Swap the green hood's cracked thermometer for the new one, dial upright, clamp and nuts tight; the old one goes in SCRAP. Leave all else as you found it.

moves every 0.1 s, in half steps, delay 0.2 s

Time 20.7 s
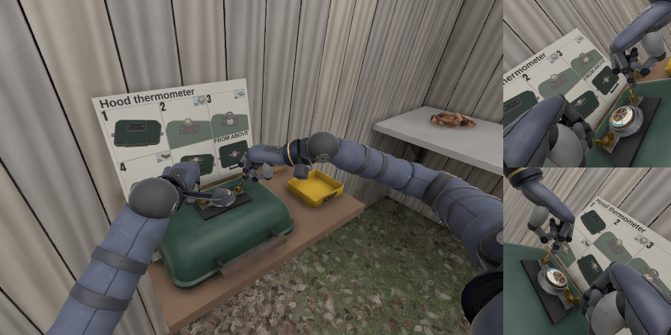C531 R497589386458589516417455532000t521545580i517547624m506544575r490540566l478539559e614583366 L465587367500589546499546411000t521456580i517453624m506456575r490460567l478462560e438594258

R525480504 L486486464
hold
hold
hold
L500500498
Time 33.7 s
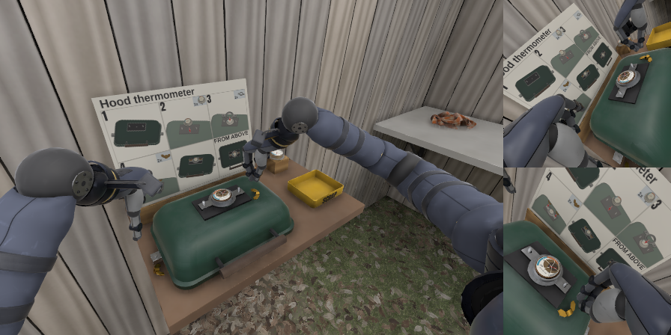C531 R502589385500600500430500571000t515543624i524552625m506551625r490542560l479540555e592575373 L446584346501598517494517402070t515511623i515395624m506457578r490460566l478461559e428584249

Rt499484503i501518504m499490487r500499501
Rt499465503i499536503m498486469r500500502l500500501
Rt498457500i493544499m500492457r500500502l501499502
Rt502467498i492535495m501502466r500500502l500499504
Rt501475495i494520495r500500502l500498503
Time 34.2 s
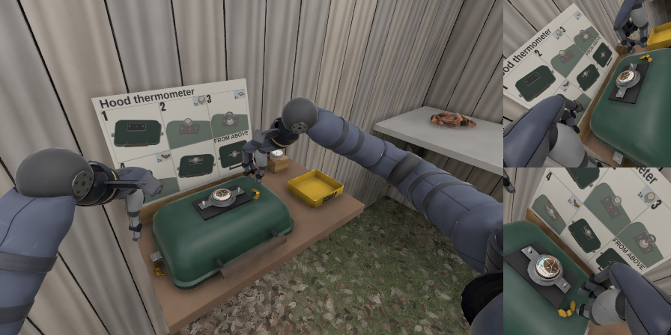C531 R502589385500600500430500571033t514513628i523585629m505537595r490541562l479540556e592575373 L446584346501598517494517402071t515512623i515395624m506456574r490460566l478461559e428584249

Ri496508497m501503495r500500502l500500502
Rm500502497r500500502l500500501
Rm500501497
hold
Rr500499501
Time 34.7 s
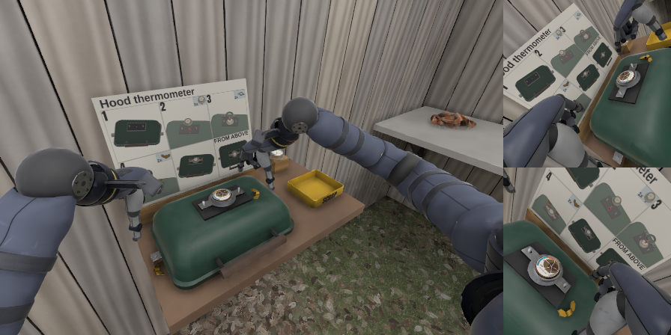C531 R502589385500600500430500571070t515489623i515605624m506543576r490541565l478539559e592575373 L446584346501598517494517402071t515512623i515395624m506456574r490460566l478461559e428584249

R500500498500506500500t500512502i500488502 L498504498499496496500t500494501i500506501
R499502496500518500500t500518502i500482502 L493516493498486488500t500489501i500512501
R499504494500528500500t500516501i500484501 L486528488497478480500t500487501i500512501
R497506494500530500500t500511500i500489500 L484532486496474476500t500487500i500508499
R497504494500532500500t500511500i500489500 L486530486496474476500t500488500i500509499
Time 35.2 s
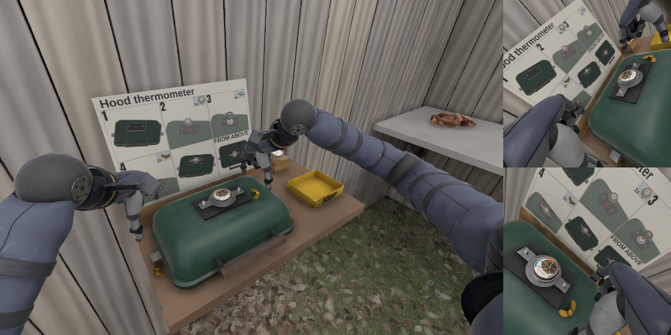C531 R502589384500600500439500579048t515503625i515589626m506543574r490540566l478539559e590576373 L445587344508598516504516401055t515502624i515407626m506456574r490460566l478461559e428586247

R499504494500532500500t500514500i500488500 L488530486497474478500t500488500i500511500
R499504494500532500500t500512500i500488500e474492502 L488530486495474479500t500487500i500513500
R497506492500532498500t500510500i500488500e476482504 L488532486494474477500t500489500i500512500
R497504494500528498500t500509500i500488500e478478503 L488532488496474476500t500491500i500512500
R499506496500522500500t500509500i500488500e486482502 L490532489497474478500t500492500i500512500
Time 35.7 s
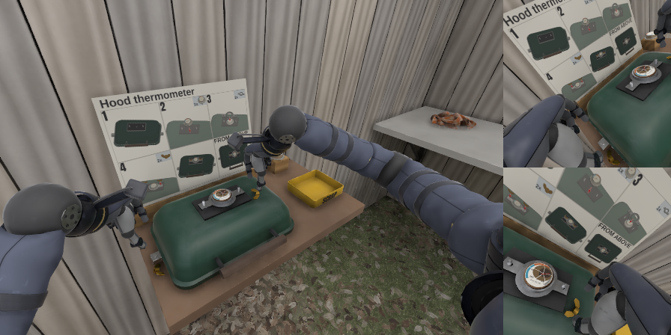C531 R502590382500600500465500594023t515520625i515572626m506543574r490540566l478539559e584574373 L442595341525595517531508405028t515483624i515423625m506456574r490460566l478461559e428593241

R500506498500516500500t500510500i500494500 L495536491497476480500t500491500i500512500
R500506498t500502499i500496499e498484502 L497542494498484488500t500490500i500506500
R500506500t500506498i501492498m500500498r500500499l501500499e509484503 L501548496499494494500t500491500i500505500
R502506500t500501500i500499500m500501500r500500501l501500500e506488501 L506552499t500497499i500505499m500500499r500500499
Rt500504499i500497499m500500499r500500499e506494501 L510552502t500499500i500502500m500500501r500499500
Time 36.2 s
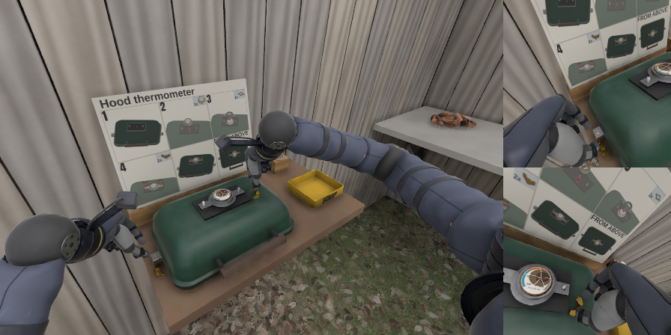C531 R501592382500600500476500597007t515530624i516560625m506543574r490540566l479539559e582570374 L441606339536591520547501412008t515470625i515437626m506456574r490460566l478461559e430600236

R500502500t501507498i501495498m500500497r500500497l500501498 L511552504t500498499i500503499m500500501
Rt500499500i500501500m500500501r500500501l500500501 L509544505t501493499i501505499m500500499r500500499l501500499
Rt500501500i500499500m500500501r500500501l500500501 L506526501t500501500i500501500m500500499r500501500l501500500
Rt500504499i500497499m500500498r500501498l500500498 L502506500t500498499i500503499r500500499
Rr500500497l501500497 Lt499502501i499496501m500500501r500500501l500500501
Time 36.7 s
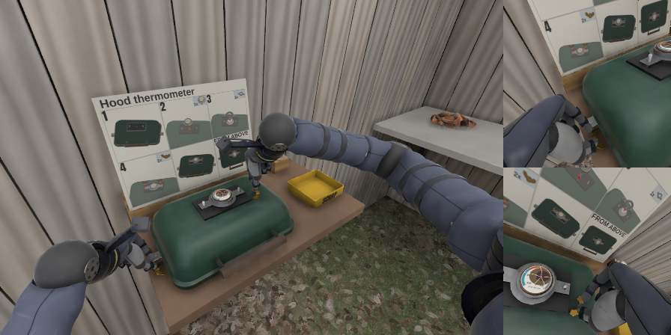C531 R501593382500600500476500597002t515533623i516557624m506543573r490540566l479539559e583569374 L443617339536591520547501412001t516465624i516443625m506456573r490460565l479461559e433605234

Ri501496499r500500497 Lt500500501
Rt500495502i499508502m500500502r500500502l500500502
Rr500500502 Li500499500
Rt499495502l500500502 L500500502
Rm500500502r500500502l500500501
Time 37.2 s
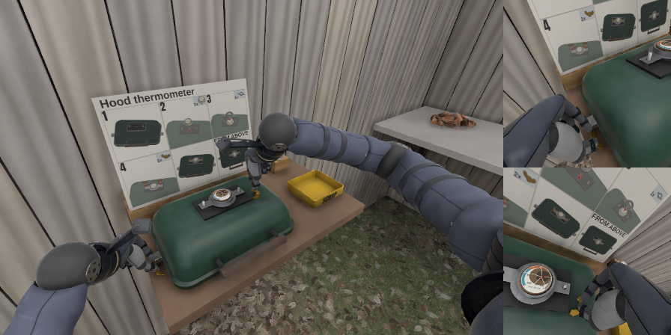C531 R501593382500600500476500597001t516535623i516558624m506543572r490540564l479539558e583569374 L443617339536591520547501412004t515467625i515439625m506456574r490460566l479461560e433605234

hold
Rl500500501
hold
L502500500500498500500
R502508500502502502500 L504508499500488500500
R502520498506506501500 L508518499502476502500
R502522498504506501500 L508520501505476503500
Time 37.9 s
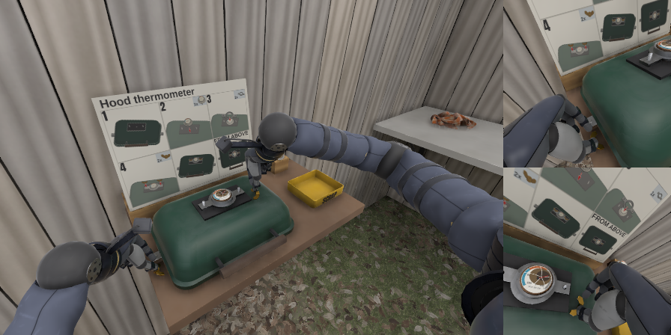C531 R501593382500600500476500597004t515533624i516561625m506543574r490540566l478539560e583570374 L443617340535591521549501413004t515467625i516440625m506456574r490460566l479461560e434606234

R500516498 L508516501504482501500e507512493
R500514500 L506512501
R500514500 L504512501
R500512500 L503510504
R500508500i499502500 L502510502
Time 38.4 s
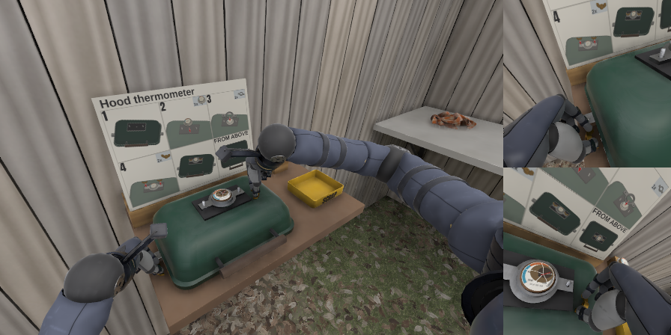C531 R502598382499600503479497598004t515533624i516561625m506543574r490540566l478539560e583572374 L445622340531591528561503421004t515467625i516440625m506456575r490460566l479461560e436609232

R502506502t500504499i500497499m500500499r500500499l500500499
R502500502t501508498i501493498m500500497r500500497l501500497
R500490502t501509498i501492498 L502506498t498501500
R500476502t500506498i500496499m500500497r500500497 L505506493
R500468500501500496500t499494502i499505502m500500503r500500502l500500502e492476503 L506506489t497502500i499499501
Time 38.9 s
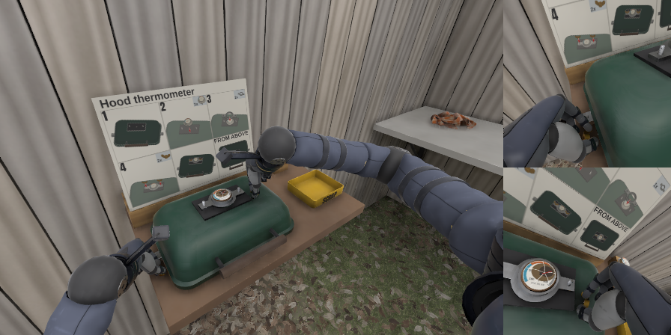C531 R502598382499600503479497598000t515537623i516557624m506544572r490540564l479539558e583572374 L445623340531591528561504421003t517466625i516440625m506456575r490460566l479461560e436610232

R502470498502500490500t499492502m500500502r500500502l500500502e486462504 L508506487498500500500
R500480500503500483500m500500502e480460503 L508506485
R498490500505500477500m500500501r500500501l500500501e470460501 L508506485t500501500
R498496500504500473500e468458501 L506506487t501500500i500504499
R500498500504500473500e469454497 L506502489i500502499
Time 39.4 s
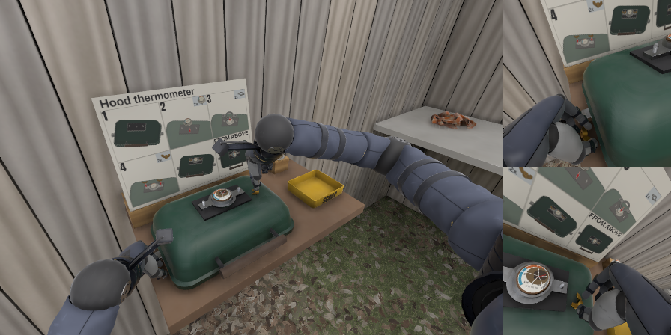C531 R503592382508600505479497598004t515533624i516560625m506543573r490540565l479539559e579563374 L447623338530591528561504421006t514468624i515437627m506456574r490460566l479461560e436610230

R500498500504500473500e467454495 L508498489
R502498500506500473500e465462493 L508498489
R502498502506498473500e464464491 L505500491i500499500
R500498502504498473500e470458490
R500500500504500473500e466456487 L500496498
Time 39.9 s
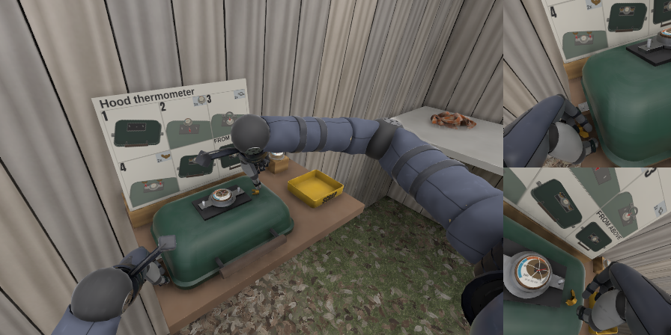C531 R503591382533594509478498598004t515533624i516560625m506543574r490540566l479539559e570552373 L449624335531591527561503421004t515467624i516440625m506456574r490460566l479461560e436611228

R502500500504500473500e467454485 L497490496
R502498500503500483500 L495480493
R500498500501500494500 L491470491
L488460490
L486456488
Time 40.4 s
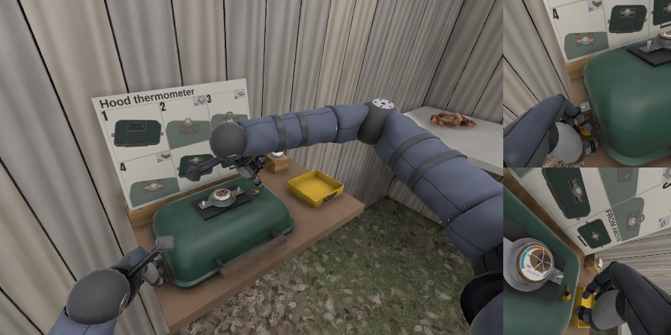C531 R504590382552585512478500598004t515533624i516560625m506543574r490540566l479539559e564544370 L448621333531591527561503421004t515467624i516439625m506456575r490460566l479461560e435609227

L490468489
hold
hold
hold
hold
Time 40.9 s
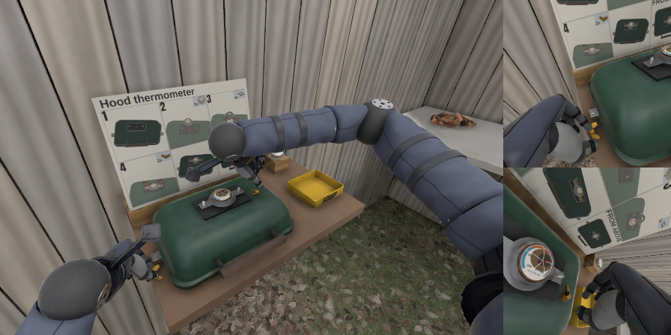C531 R504590383552585512478500597004t515533624i516560625m506543574r490540566l479539559e564544370 L446613331531591527561503421004t515467624i516439625m506456575r490460566l479461560e433606227

hold
Lt500503501i499495501
Lt500515503i499483503
Lt500527502i498473502
Lt500538498i498466498
Lt500530496i500477497
Lt500520496i501485497
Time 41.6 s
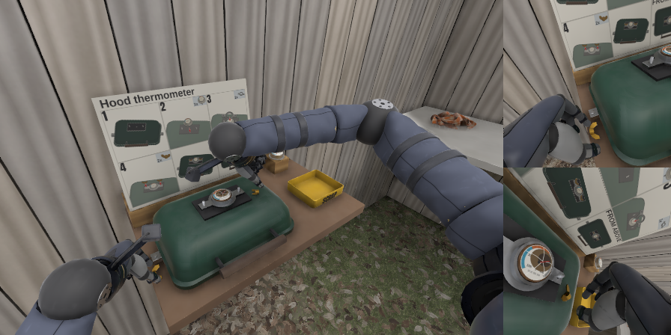C531 R504591383552585512478500597004t515533624i516560625m506543574r490540566l479539559e564544370 L446613331531591527561503421033t515486627i514418628m506456575r490460566l479461560e433606227

Li502490498
hold
hold
hold
hold
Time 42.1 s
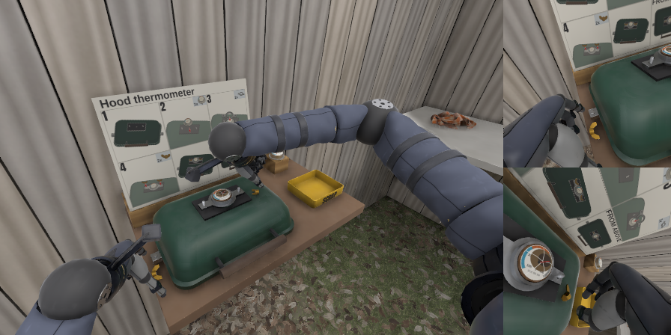C531 R504591383552585512478500597004t515533624i516560625m506543574r490540566l479539559e564544370 L446613331531591527561503421071t515512623i515396624m506456574r490460566l479461560e433606227

Rt500499500i500502500
Rt500491502i499511502
Rt500479503i499521503
Rt500464500i498533500
Rt500464497i499533497
Ri501523496
Rt500487497i501512497
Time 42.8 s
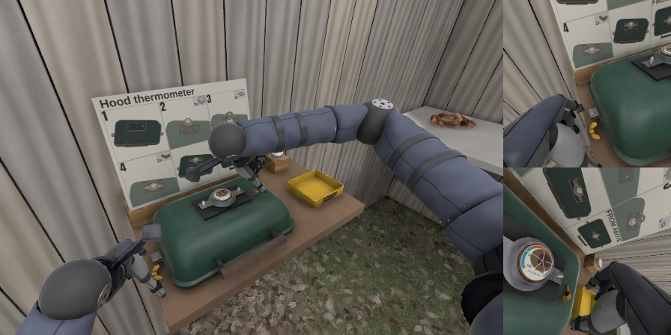C531 R504591383552585512478500597053t515500626i514593627m506543574r490540566l479539559e564544370 L446613331531591527561503421071t515512623i515396624m506456574r490460566l479461560e433606227

Ri501504499
hold
hold
hold
hold
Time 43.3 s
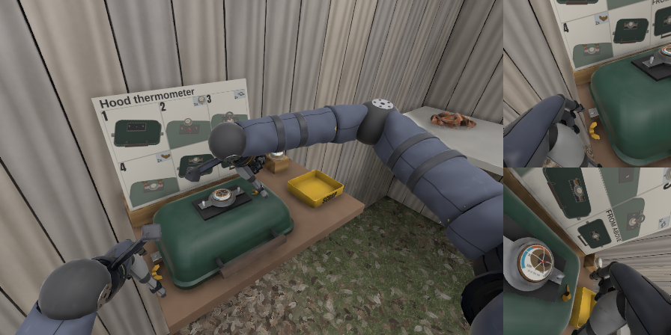C531 R504591383552585512478500597072t515488623i515606624m506543574r490540566l479539559e564544370 L446613331531591527561503421071t515512623i515396624m506456574r490460566l479461560e433606227

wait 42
R496498499492490503500t500506502i500495502e512484500
R490496498483480509500t500512502i500489502e526472500
R488494498479476509500t500511501i500489501e530472499
R487496496479474509500t500511500i500488500e528478500
R488496498479474509500t500509499i500490499e529490504
R488496498479476509500t500511500i500488500e529502506
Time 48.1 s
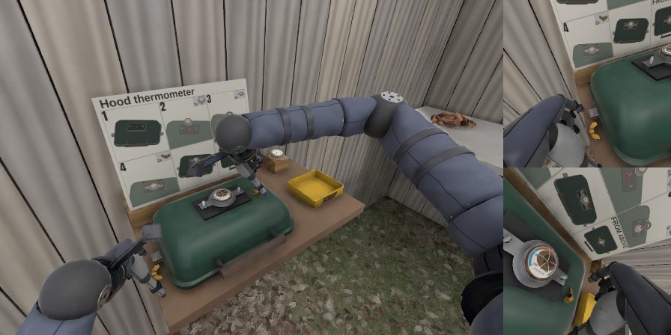C531 R502590382546588509464510593055t515499625i515594626m506543574r490540566l479539559e569538370 L446613331531591527561503421071t515512623i515396624m506456574r490460566l479461560e433607227

R488498498479476511500t500503500i500498500
R488498498481476511500t500506500i500494500m500500499r500500499l500500499
R492496499489486506500t500502500m499500500r499500500l500500501
R498498500t500504500i500495500
Rt500504500m500500501r500500501l500500501
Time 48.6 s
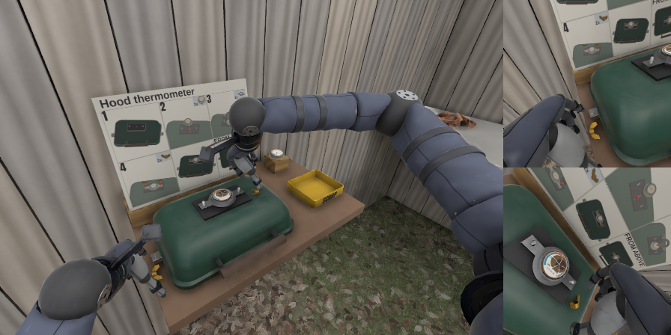C531 R498589381537593502443521580039t515509624i515583625m506543574r490540565l479539559e575540371 L446613331531591527561503421071t515512623i515396624m506456574r490460566l479461560e433607227

Rt500501500i500498500
Rt501506500i501493500m501500498r500500498l501500498
Rt500501500i500498500m500500499r500500499l501500500
Rt500501500i500502500m499500500r500500501
Rm500500501r500500501
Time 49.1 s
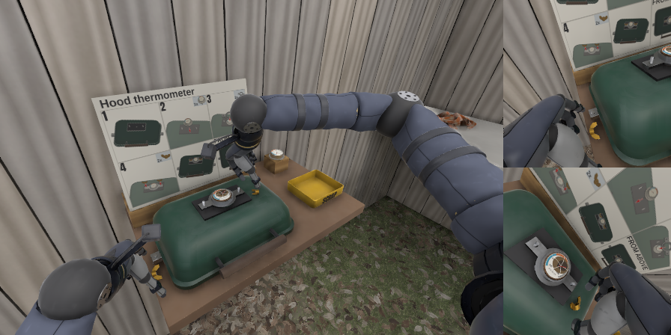C531 R498589381537593501443522579029t515515624i516575625m506543573r490540565l479539559e575540371 L446613331531591527561503421071t515512623i515396624m506456574r490460566l479461560e433607227

hold
hold
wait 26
R502504500500498500500t500506500i500495500
R504508499t500513500i500488500
R504510499500498498500i500488500
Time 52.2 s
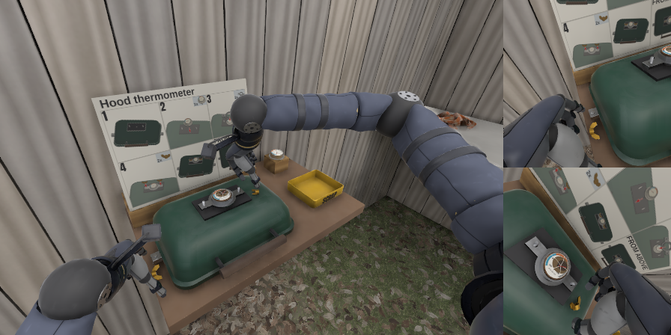C531 R498589381537593501443521579032t515514624i515579625m506543574r490540566l479539560e575540372 L446613331531591527561503421071t515512623i515396624m506456574r490460566l479461560e433607227

R504510499t500511500i500488500
R502510500t500503499i500497499l500500499
R504510499500498500500t500501500i500498500
R504510499502498498500t500501500i500498500
R504508499t500505499i500494499m500500498r500500498l500500499
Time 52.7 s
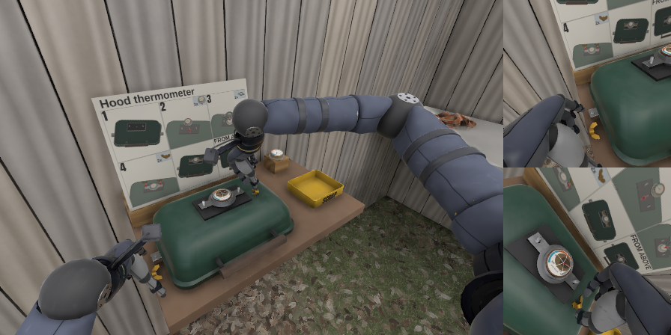C531 R499592381537593502442522578011t515528624i515565625m507543574r490540566l479539560e576541372 L446613331531591527561503421071t515512623i515396624m506456574r490460566l479461560e433607227

R502508500t500501500i499500500m499500500r500500501l500500501
R504510499500498500500t500505499i500497499m500500499r500500499l500500499
R506514499t500500501i500501501m500500501r500500501l500500501
R508516501t500502500i500498500l501500500
R508516501t501505499i501495499m500500497r500500497l500501498
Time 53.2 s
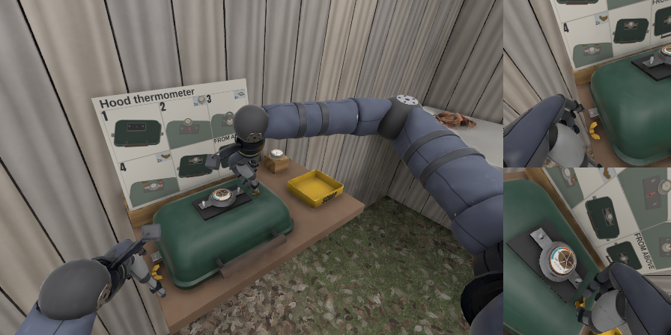C531 R500595381538592503441522578005t515532624i515562625m506543573r490540565l478539559e577543372 L446613331531591527561503421071t515512623i515396624m506456574r490460566l479461560e433607227

R506516501t500499500i500501500m500500501r500500501l501500500
R506514499500500498500r500500501l500500501
R504512499
R502506500
R502504500
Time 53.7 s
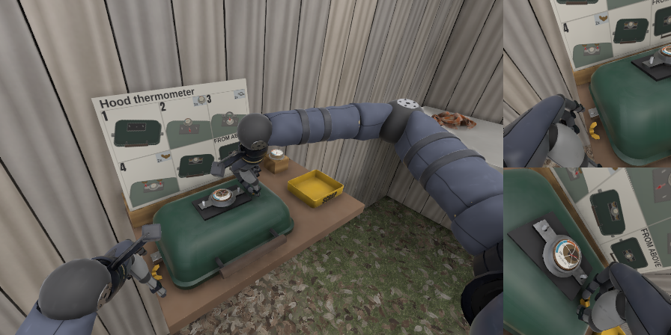C531 R502599381539592503441523578006t515532624i516562625m506543574r490540566l479539559e578545373 L446613331531591527561503421071t515512623i515396624m506456574r490460566l479461560e433607227

Rt500504500i500498501
Rt500505500
Ri500497500
Rt500504500i501495500
Rt500504500i501495500
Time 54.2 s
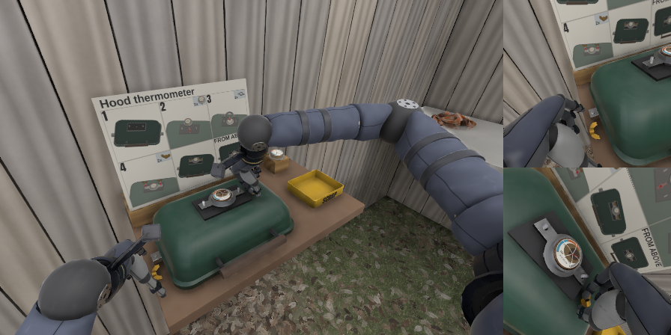C531 R502599381539592503441522578002t515535624i516560626m506543574r490540566l479539560e578545373 L446613331531591527561503421071t515512623i515396624m506456574r490460566l479461560e433607227

Rt500501500i500499500
Rt501506498i501496498m500500498r500500498l500500498
Rt501507497i501494497m500500497r500500497
Rt500509497i501492497l501500497
Ri501493498m500500497r500500497
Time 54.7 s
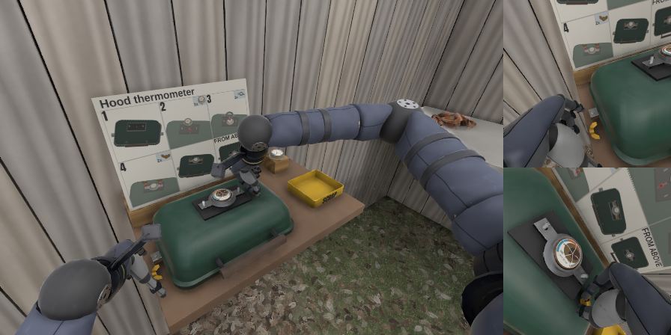C531 R502599381539592503441522578000t516537624i516557625m506544573r490540565l478539558e578545373 L446613331531591527561503421071t515512623i515396624m506456574r490460566l479461560e433607227

Rt500501500i500499500m500500497r500500497l501501498
Rm500500497l500500498
Ri500501501m500500497r500501498l500501498
hold
Rm500500499
